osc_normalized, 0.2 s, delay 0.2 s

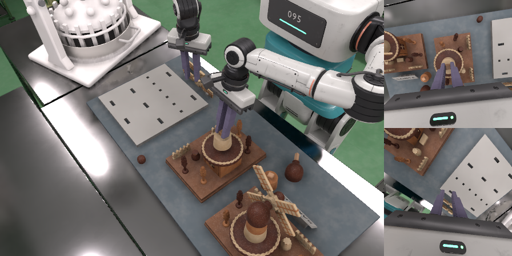R 379 -199 181, -1 1 -100, 48 -88 -1, 23. L 470 57 194, 21 0 -98, -3 -100 0, 16. Base. Camera 910 545 997, -36 -53 -77, -78 62 -6

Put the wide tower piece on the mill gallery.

[0.000, 0.000, 0.000, 0.000, 0.000, 0.000, 0.64, 0.000, 0.002, -0.061, 0.000, 0.000, 0.000, 0.81, 0.000, 0.000, 0.000]
